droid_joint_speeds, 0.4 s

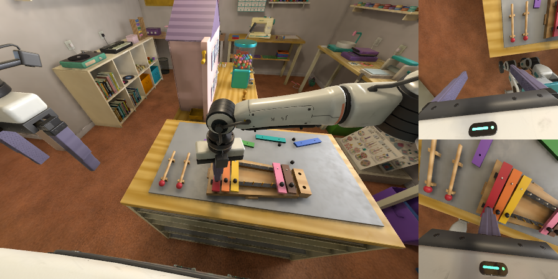R joints 98 9 -106 97 -84 75 72, 395 15 88, -1 0 -100, 25 -97 0, 0. L joints 128 88 -100 128 109 -111 43, 293 373 259, 0 0 -100, 0 -100 0, 128. Torso joints 364. Base. Head 8 47. Camera 150 11 533, 68 9 -73, 13 -99 0

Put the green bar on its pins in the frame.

[0.11, 0.02, 0.11, 0.01, 0.12, 0.12, -0.02, 1.00, 0.00, 0.00, 0.00, 0.00, 0.00, 0.00, 0.00, 0.00, 0.000, 0.000, 0.000, 0.000, 0.00, 0.00]
